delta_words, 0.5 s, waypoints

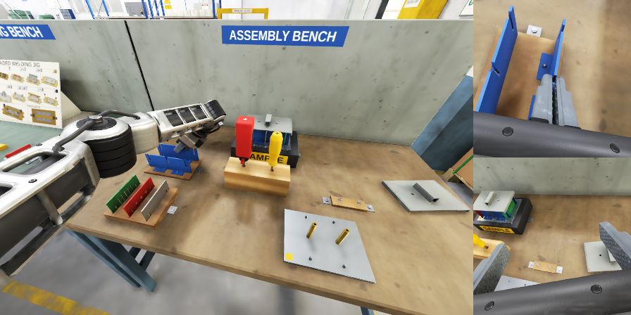R 414 76 229, -10 54 83, 99 0 12, 110. L -211 363 506, -68 72 15, 22 0 97, 3. Base. Camera 417, 0 63 78, 100 0 0

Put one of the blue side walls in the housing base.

L right 77 up 152 near 43 cw 33 close 3 B500500500
